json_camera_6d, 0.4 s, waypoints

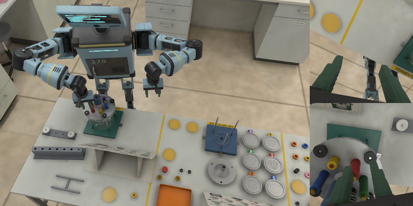R -400 22 1536, 1 59 81, -98 15 -10, 28. L -10 -48 1519, -1 59 81, -100 6 -5, 60. Base. Camera 1539, 0 -59 -81
{"right": {"position": [-0.400, 0.022, 1.536], "rotation": [0.179, 0.795, -0.579, -0.984, 0.151, -0.096], "gripper": 0.028}, "left": {"position": [-0.010, -0.048, 1.519], "rotation": [0.074, 0.806, -0.587, -0.997, 0.056, -0.049], "gripper": 0.060}, "base": [0.000, 0.000, 0.000]}

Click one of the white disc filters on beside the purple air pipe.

{"right": {"position": [-0.500, 0.106, 1.604], "rotation": [-0.048, 0.808, -0.588, -0.999, -0.038, 0.029], "gripper": 0.028}, "left": {"position": [-0.011, -0.048, 1.519], "rotation": [0.074, 0.806, -0.588, -0.997, 0.056, -0.048], "gripper": 0.060}, "base": [0.000, 0.000, 0.000]}
